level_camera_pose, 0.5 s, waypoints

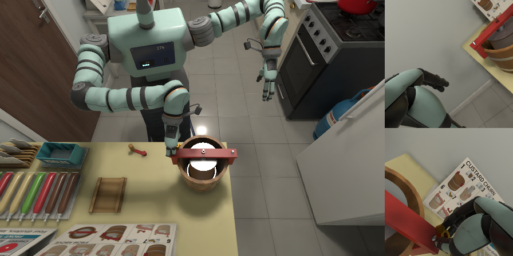R -75 589 285, -5 100 3, -19 2 -98, 11, tips 13 27 104, 18 49 105, 3 50 105. L 259 513 501, 0 100 -1, -8 1 100, 81, tips 13 10 103, 18 -89 104, 3 -90 105. Base. Camera 1608, -1 84 54, 100 2 0
R481647321495600503481502402011t500500500i500500500m500500500 L565628375500600499492501600081t500500500i500500500m500500500 B500500500

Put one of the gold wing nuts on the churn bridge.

R481650321495600503481502402000t501507498i500496499m501496498
